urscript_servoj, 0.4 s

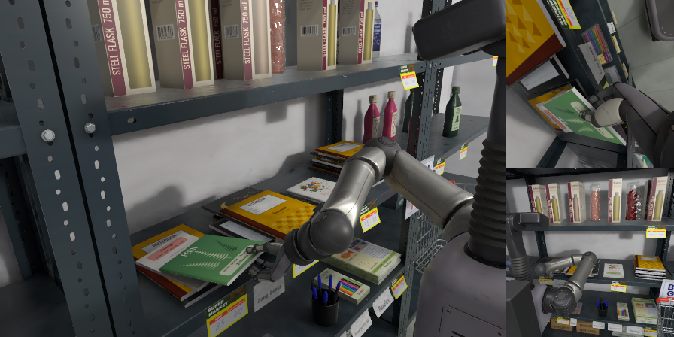R joints 112 21 84 131 54 87 102, 440 75 64, 98 21 -1, -1 0 -100, 3, tips 13 36 104, 18 51 106, 3 52 104, -10 52 102. Torso joints 593. Base. Camera -21 500 459, 68 -66 -32, -70 -71 -5
servoj([1.9475, 0.3643, 1.4655, 2.2794, 0.9499, 1.5161, 1.7799])
rq_move(245)
set_thumb([0.013, 0.036, 0.104])
set_index([0.018, 0.051, 0.106])
set_middle([0.003, 0.052, 0.104])
set_ring([-0.010, 0.052, 0.102])
set_torso([0.593])
set_base([0.000, 0.000, 0.0000])

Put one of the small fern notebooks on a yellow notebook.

servoj([1.9920, 0.3709, 1.5005, 2.2882, 0.9561, 1.5361, 1.7760])
rq_move(255)
set_thumb([0.015, 0.054, 0.095])
set_index([0.017, 0.036, 0.100])
set_middle([0.003, 0.050, 0.103])
set_ring([-0.010, 0.050, 0.101])
set_base([0.000, 0.000, 0.0001])
